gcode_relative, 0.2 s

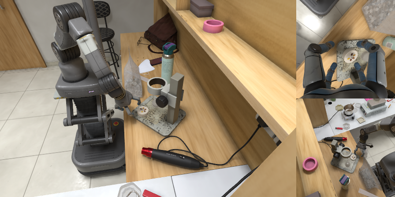R 266 293 79, -30 29 -91, -1 95 30, 73, tips 0 -44 123, 44 0 123, 0 43 123, -43 0 123. Camera 860 313 674, -73 9 -68, 14 99 -2

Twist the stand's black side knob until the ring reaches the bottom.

G91 G1 X15.9 Y6.0 Z17.7 A1.1 B9.2 C-10.6 S73.1
